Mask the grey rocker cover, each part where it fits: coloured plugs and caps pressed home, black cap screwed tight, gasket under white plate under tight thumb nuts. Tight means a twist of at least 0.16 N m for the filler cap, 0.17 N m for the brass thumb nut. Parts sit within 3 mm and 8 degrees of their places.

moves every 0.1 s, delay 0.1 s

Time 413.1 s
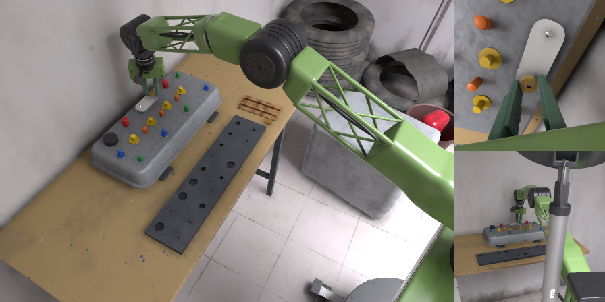C551 R434706484500600500401500484024e527616420

R500499500500509500500
R500499500500519500500
R500499499500530501500
R500499500500537500500
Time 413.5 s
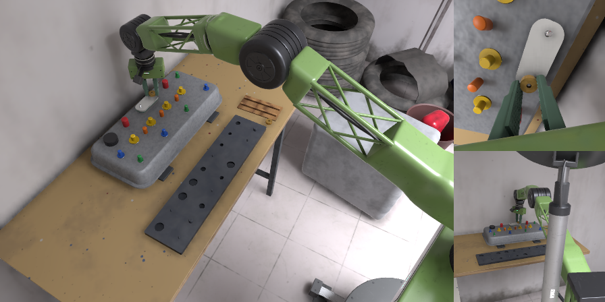C551 R434706484500600499400500501024e527616420

R500499499500540500500
R500499499500542501500
R500499499500542500500
R500499499499541500500
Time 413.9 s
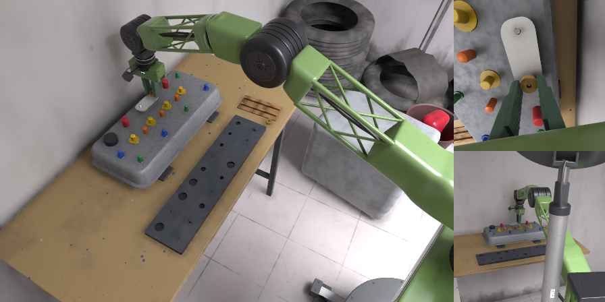C551 R435706484499600500418500558024e528615420

R500499499500541501500
R500499499500541501500
R500499499500541500500
R500499499500542500500
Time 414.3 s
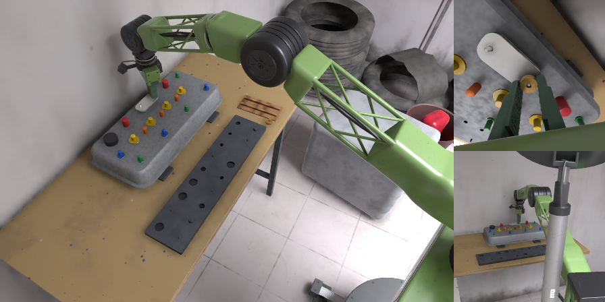C551 R435706483499600500466500594024e528615420

R500499499500542501500
R499499499500541501500
R499499499499541500500
R499499499499541500500
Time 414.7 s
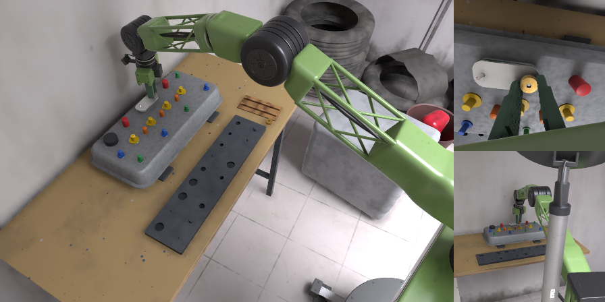C551 R435706483499600501526500597024e528614419

R499499499500541500500
R499499499500541501500
R499499499500542501500
R499499500500542500500
